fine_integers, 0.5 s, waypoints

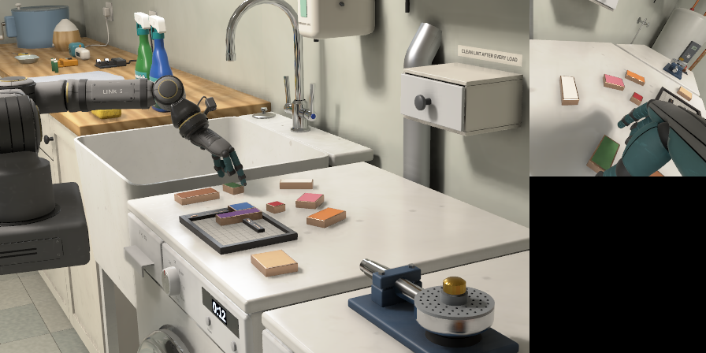R 486 153 883, 32 12 -94, 35 -94 0, 49, tips 13 -3 104, 12 81 105, 5 36 62. Base. Camera 127 -1579 1373, 23 93 -27, 97 -25 -4
48605,15348,88327,-29871,-5444,-5198,4893,1270,-265,10442,1247,8150,10540,541,3626,6215,0,0,0

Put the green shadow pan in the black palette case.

48714,15324,86603,-29870,-5453,-5189,2552,1275,1432,10455,1251,6521,10552,543,3627,6227,-13,3,2
